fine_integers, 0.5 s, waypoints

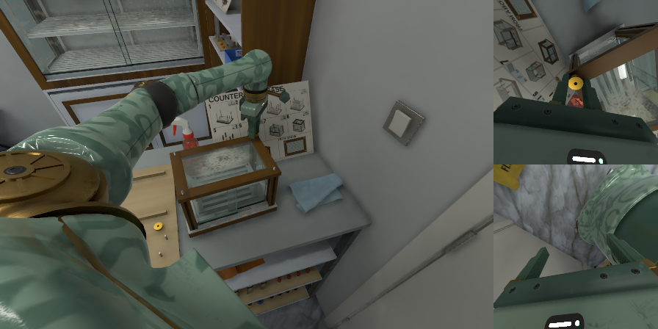R -9 -254 641, 1 0 -100, -32 95 -1, 110. L 534 451 1075, 0 0 -100, -93 -36 0, 26. Base. Camera 87 57 1517, 51 49 -71, 69 -72 0
-886,-25374,64104,-5109,30893,-72,11000,53385,45077,107472,25918,-17711,1,2579,0,0,0

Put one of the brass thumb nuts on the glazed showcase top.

-888,-25382,64100,-5115,30887,-71,10999,53365,45058,107043,21774,-22596,-27,1682,0,0,0
